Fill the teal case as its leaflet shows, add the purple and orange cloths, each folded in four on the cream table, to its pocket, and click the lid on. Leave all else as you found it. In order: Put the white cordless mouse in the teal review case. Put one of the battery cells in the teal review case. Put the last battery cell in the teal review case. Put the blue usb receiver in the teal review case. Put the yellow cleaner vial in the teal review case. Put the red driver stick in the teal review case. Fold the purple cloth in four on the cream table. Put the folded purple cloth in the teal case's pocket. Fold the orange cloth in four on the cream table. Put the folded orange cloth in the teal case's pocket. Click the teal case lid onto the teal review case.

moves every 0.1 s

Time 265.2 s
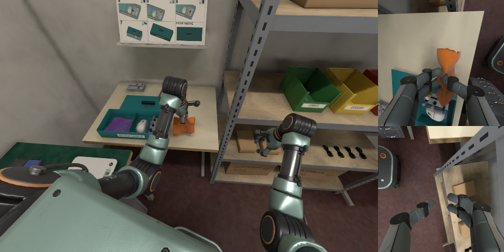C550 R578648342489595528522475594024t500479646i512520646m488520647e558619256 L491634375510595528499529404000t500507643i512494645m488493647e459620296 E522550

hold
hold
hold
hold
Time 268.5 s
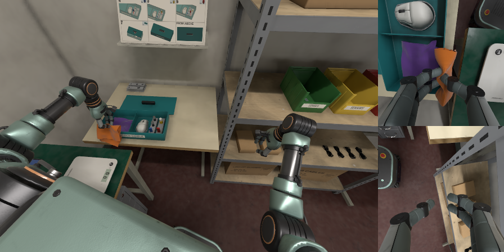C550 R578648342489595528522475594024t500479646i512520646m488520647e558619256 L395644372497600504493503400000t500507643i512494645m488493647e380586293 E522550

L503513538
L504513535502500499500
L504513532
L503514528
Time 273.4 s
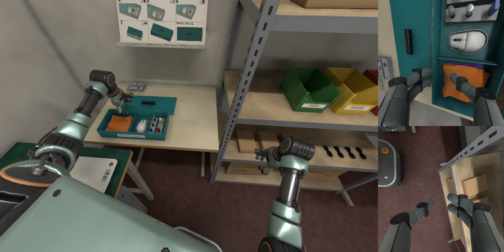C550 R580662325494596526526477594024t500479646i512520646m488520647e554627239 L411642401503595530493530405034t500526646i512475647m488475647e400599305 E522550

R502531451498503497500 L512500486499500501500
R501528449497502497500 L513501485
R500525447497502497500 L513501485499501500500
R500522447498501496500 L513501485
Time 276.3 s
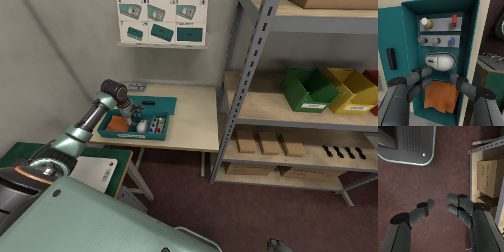C550 R573679245512598514521483596024t500479646i512520646m488520647e540614162 L427644383502597526492526404034t500526646i512475647m488475647e396604296 E522550

B529511501
B543517502
B551520502
R500500504 B555521502
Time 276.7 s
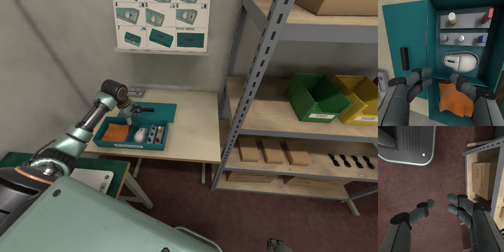C550 R573679245511598515521483596024t500479646i512520646m488520647e540614163 L427644384502597526492526404034t500526646i512475647m488475647e396604297 E522550

B552520502
B544518502
B533513501
B518507500
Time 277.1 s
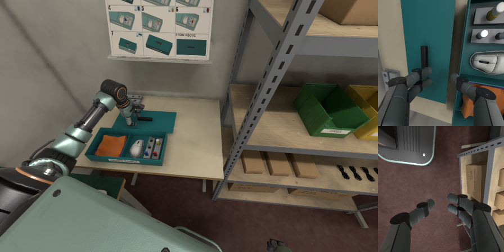C550 R573679243512598514521484596024t500479646i512520646m488520647e540613158 L426645382502597525492525404034t500526646i512475647m488475647e395603293 E522550

hold
hold
hold
hold
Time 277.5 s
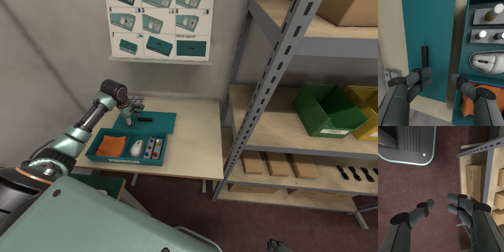C550 R573679245512598515521483596024t500479646i512520646m488520647e540613162 L426644383502597526492526404034t500526646i512475647m488475647e395604297 E522550

hold
hold
hold
hold
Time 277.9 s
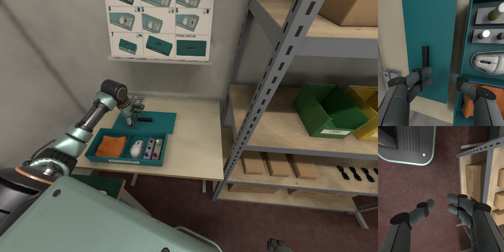C550 R573679245512598514521484596024t500479646i512520646m488520647e540613161 L426645383502597525492526404034t500526646i512475647m488475647e396604296 E522550

hold
L501505509496500500500
L503513521492500501500
L506517528490500501500
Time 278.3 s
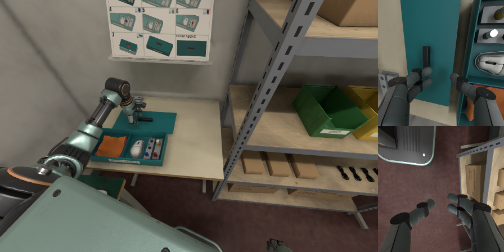C550 R573679245512598514521484596024t500479646i512520646m488520647e540613162 L427648388502598518492519402034t500526646i512475647m488475647e404606301 E522550

L506517528490500501500
L506516527489500501500
L505515524490500502500
L505512521492500502500
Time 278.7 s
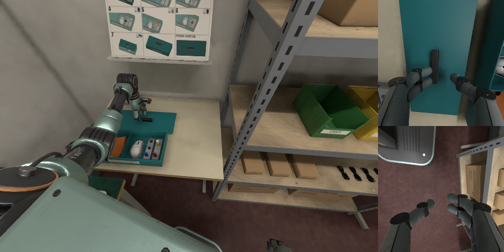C550 R572679244512598514521484596024t500479646i512520646m488520647e540613161 L429655399500600503491503400034t500526646i512475647m488475647e422602316 E522550

L503508514495501501500
hold
hold
hold
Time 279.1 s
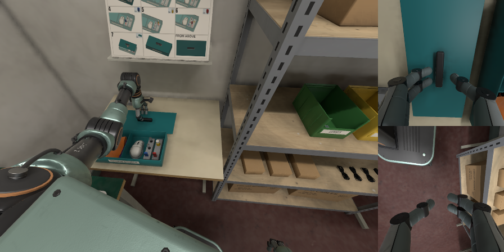C550 R572679244512598514521484596024t500479646i512520646m488520647e540613161 L430657401500600500490500400034t500526646i512475647m488475647e428596322 E522550

L500499499
hold
L501503500
L501509501
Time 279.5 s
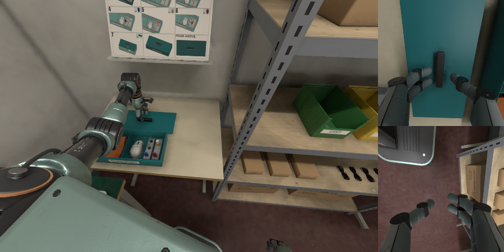C550 R572679244511598514521484596024t500479646i512520646m488520647e540613161 L430658402500600500491500400034t500526646i512475647m488475647e429596322 E522550

L501514501500499500500
L500515501
L500513500
L501510499
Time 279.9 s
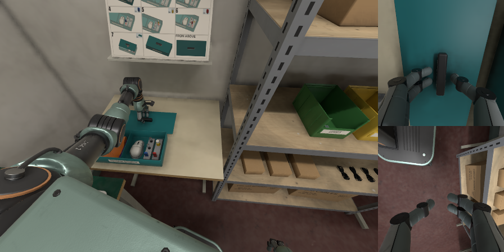C550 R572679244512598514521484596024t500479646i512520646m488520647e540613161 L430664402500600500491500400034t500526646i512475647m488475647e431595324 E522550

L501507498
hold
L500499499
hold
Lt500498500i500502500m500502500
Lt500495500i500506500m500506500
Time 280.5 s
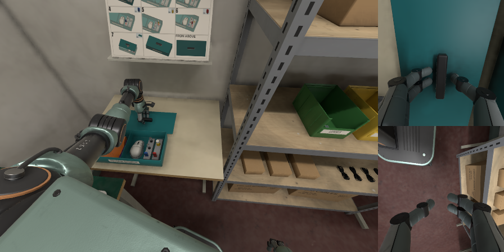C550 R572679244512598514521484596024t500479646i512520646m488520647e540613161 L430666402500600500491500400034t500526646i512475647m488475647e431595324 E522550

Lt500495500
Lt500495500i500506500m500506500
Lt500495500i500506500m500506500
Lt500495500i500506500m500506500
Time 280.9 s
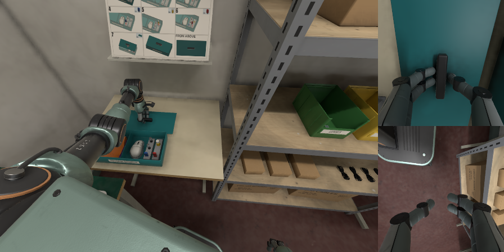C550 R572679244512598514521484596024t500479646i512520646m488520647e540613161 L430666402500600500491500400022t500520646i512481647m488482647e432595324 E522550

Lt500495500i500506500m500506500
Lt500495500i500506500m500501500
Lt500493497i500506497m500506497
Lt500482492i500514494m500514494
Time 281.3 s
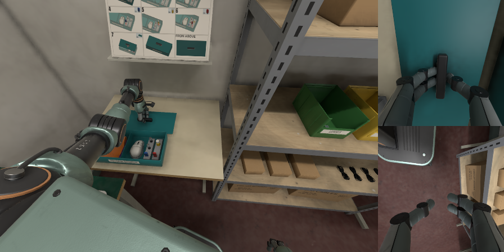C550 R572679244511598514521484596024t500479646i512520646m488520647e540613161 L430666403500600500491500400014t500517646i512485648m488485647e431595324 E522550

Lt500474485i500521489m500522489
Lt500473485i500521490m500522490
Li500522490m500522490
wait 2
L500486499
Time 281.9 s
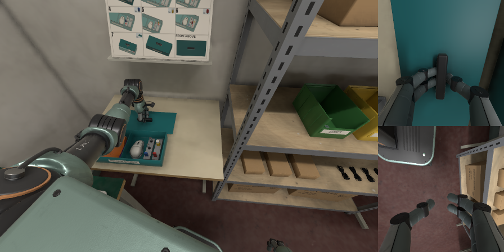C550 R572679244512598514521484596024t500479646i512520646m488520647e540613161 L430666402500600500491500400012t500515645i512486646m488486646e431595324 E522550

L500474498
L500465497501500500500
L500463493502500500500
L497463486503500500500
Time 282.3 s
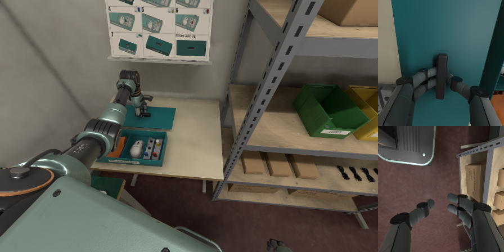C550 R572679244512598514521484596024t500479646i512520646m488520647e540613161 L430654401500600501491501400012t500515645i512486646m488486646e427597321 E522550

L496467477503500500500
L492479464
L490490453
L488497448498500499500
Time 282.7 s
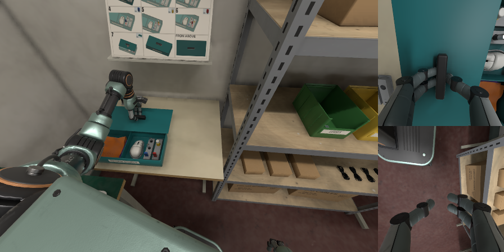C550 R572679244511598514521484596024t500479646i512520646m488520647e540613161 L426646386500600504491504400012t500515645i512486646m488486646e413604309 E522550

L488498448497499499500
L488499448497499500500
L490500451
L491501454498500500500
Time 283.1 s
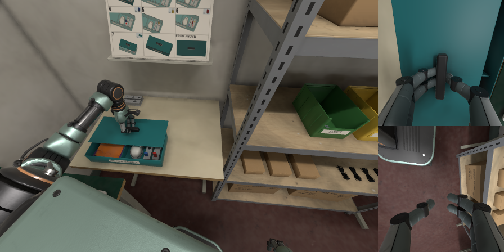C550 R573679245512598514521484596024t500479646i512520646m488520647e540613161 L422646365499600502492502400012t500515645i512486646m488486646e392601295 E522550

L493501459
L496502467
L498502475
L499501485
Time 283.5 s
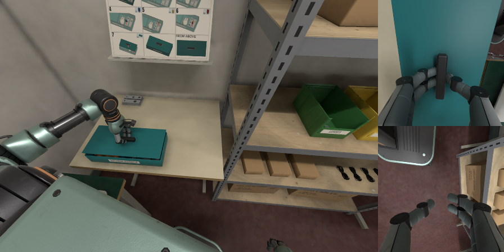C550 R573679245512598514521484596024t500479646i512520646m488520647e541614162 L420648353500600501492500400012t500515645i512486646m488486646e377585287 E522550

L500499494
hold
hold
L501502501
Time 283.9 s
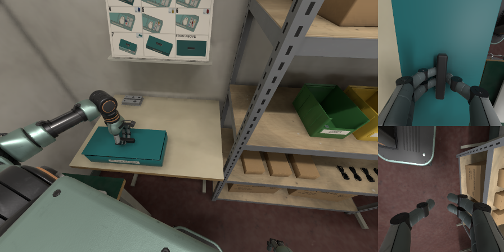C550 R573679245512598514521484596024t500479646i512520646m488520647e540613161 L420648353500600500492500400012t500515645i512486646m488486646e375582287 E522550

L501505502
L501507502
L501507500
L501504499
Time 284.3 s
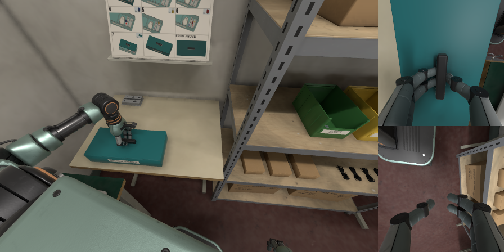C550 R573679245512598514521484596024t500479646i512520646m488520647e540613161 L420651353500600500492500400012t500515645i512486646m488486646e378588286 E522550

hold
hold
hold
hold
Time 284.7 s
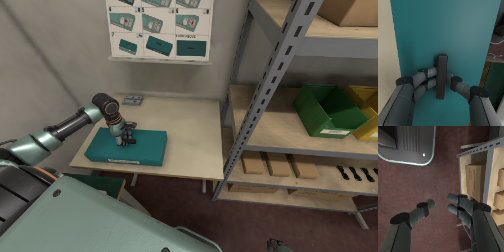C550 R573679245512598514521484596024t500479646i512520646m488520647e540613162 L420651354500600501492501400012t500515645i512486646m488486646e378589286 E522550

hold
hold
L500504499
L500509499
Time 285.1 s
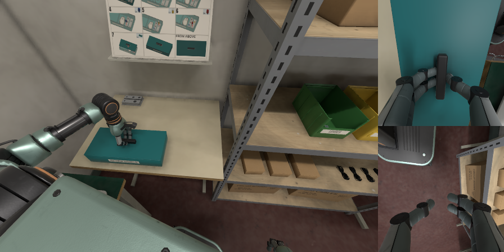C550 R573679245512598514521484596024t500479646i512520646m488520647e540614162 L420651354500600501492501400012t500515645i512486646m488486646e378589287 E522550

L500513499
L500517499
L500521499
L500523499
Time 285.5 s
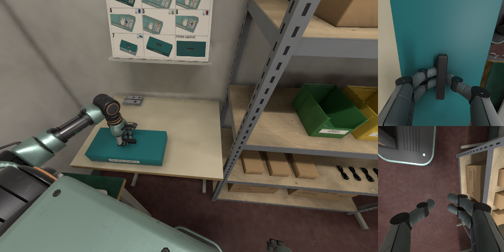C550 R572679246511598515521483596024t500479646i512520646m488520647e540614164 L420652356499600502492502400012t500515644i512486646m488487646e379591288 E522550

L500524499
hold
hold
L500518499
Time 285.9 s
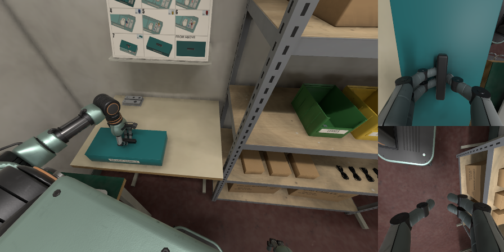C550 R572680246511598515521483596024t500479646i512520646m488520647e540614164 L419652356499600502492502400012t500515644i512486645m488487645e379592288 E522550

L500513498
L500508498
L500503498
L501498498
